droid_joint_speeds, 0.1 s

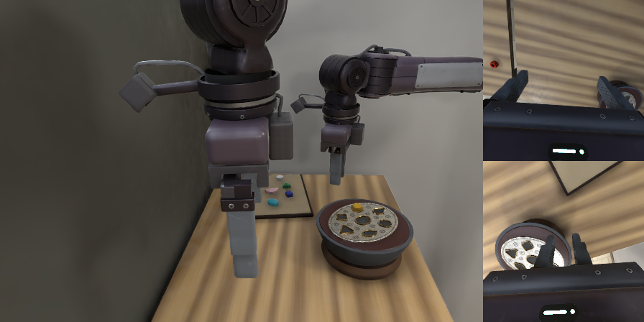R joints -22 0 -8 119 -21 -98 51, 328 -149 130, 0 0 -100, -38 -92 0, 27. L joints 100 40 -114 99 -72 5 148, 486 195 259, 0 0 -100, 0 -100 0, 110. Torso joints 945. Base. Camera 458 473 461, 10 -90 -42, -99 -8 -7

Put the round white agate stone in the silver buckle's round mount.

[0.31, -0.20, 0.66, -0.28, 0.00, 0.02, -0.63, 0.75, 0.00, 0.00, 0.00, 0.01, 0.00, 0.00, 0.00, 0.00, 0.000, 0.000, 0.000, 0.00]
